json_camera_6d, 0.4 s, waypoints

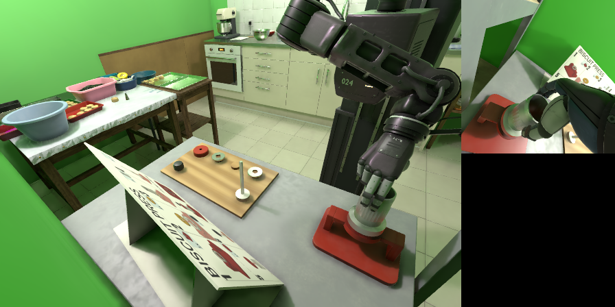R 288 80 413, 7 81 58, -76 42 -49, 57, tips 12 4 104, 20 74 105, 6 74 105, -8 35 48, -18 34 44. Base. Camera 1327, -7 -81 -58
{"arm": {"position": [0.288, 0.080, 0.413], "rotation": [0.643, 0.408, -0.648, -0.763, 0.418, -0.493], "gripper": 0.057, "thumb": [0.012, 0.004, 0.104], "index": [0.020, 0.074, 0.105], "middle": [0.006, 0.074, 0.105], "ring": [-0.008, 0.035, 0.048], "little": [-0.018, 0.034, 0.044]}, "base": [0.000, 0.000, 0.000]}

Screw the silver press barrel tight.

{"arm": {"position": [0.286, 0.080, 0.413], "rotation": [0.982, 0.043, -0.183, -0.173, 0.586, -0.791], "gripper": 0.059, "thumb": [0.012, 0.003, 0.104], "index": [0.020, 0.075, 0.105], "middle": [0.005, 0.075, 0.105], "ring": [-0.008, 0.034, 0.053], "little": [-0.017, 0.033, 0.049]}, "base": [0.000, 0.000, 0.000]}
